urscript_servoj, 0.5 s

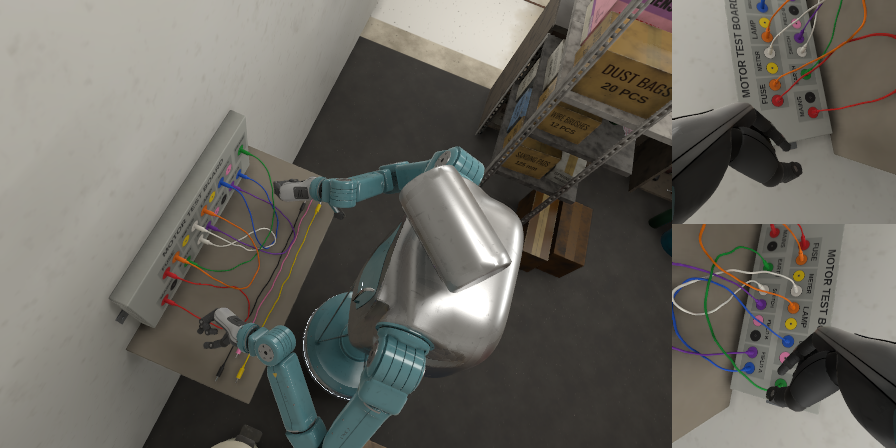R joints 23 21 -43 133 -15 -93 -13, 446 -158 218, 50 -55 -67, 76 65 4, 11, tips 15 28 124, 15 66 125, 6 44 74. L joints 5 46 -14 138 9 -72 -15, 445 314 218, 50 54 -67, -76 65 -4, 11, tips 16 -29 124, 15 -65 126, 6 -44 74. Torso joints 418. Base. Camera 225 421 1346, 3 -42 -91, -92 -37 14
servoj([0.4021, 0.3642, -0.7524, 2.3172, -0.2644, -1.6209, -0.2213]) # right
rq_move(225) # right
set_thumb([0.015, 0.028, 0.124]) # right
set_index([0.015, 0.066, 0.125]) # right
set_middle([0.006, 0.044, 0.074]) # right
servoj([0.0881, 0.7951, -0.2377, 2.4011, 0.1549, -1.2583, -0.2571]) # left
rq_move(226) # left
set_thumb([0.016, -0.029, 0.124]) # left
set_index([0.015, -0.065, 0.126]) # left
set_middle([0.006, -0.044, 0.074]) # left
set_torso([0.418])
set_base([0.000, 0.000, 0.0000])

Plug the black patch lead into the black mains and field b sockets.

servoj([0.2349, 0.2986, -0.7779, 2.1481, -0.5896, -1.6602, 0.0567]) # right
rq_move(224) # right
set_thumb([0.015, 0.029, 0.124]) # right
set_index([0.015, 0.065, 0.125]) # right
servoj([-0.0358, 0.5832, -0.2915, 2.2568, -0.2705, -1.3284, -0.0498]) # left
set_thumb([0.016, -0.028, 0.125]) # left
set_index([0.016, -0.065, 0.126]) # left
set_base([0.000, 0.000, -0.0003])
